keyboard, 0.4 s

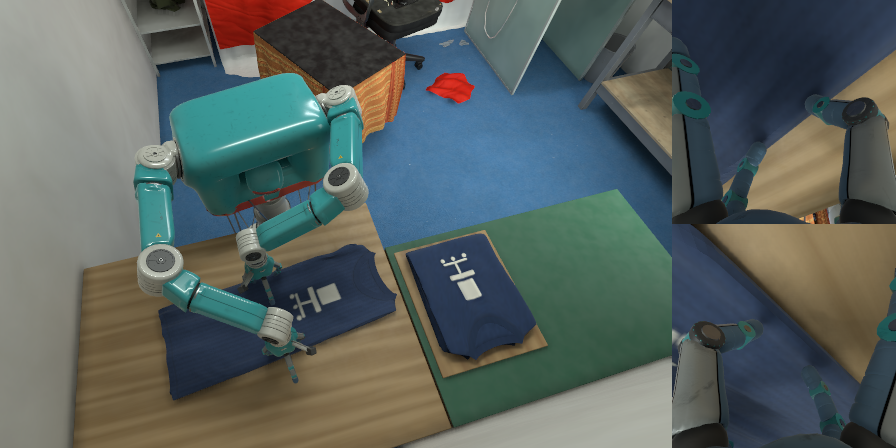R -143 1093 237, -2 100 -1, -92 -2 -38, 51, tips 0 -32 123, 96 0 109, 0 32 123, -96 0 108. L -220 1093 448, 0 100 0, -93 0 -36, 52, tips 0 33 123, 90 0 114, 0 -33 123, -96 0 109. Base. Camera 1132, 0 86 50, 100 0 0

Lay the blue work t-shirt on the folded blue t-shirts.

R> f15 w1 x1 L> f16
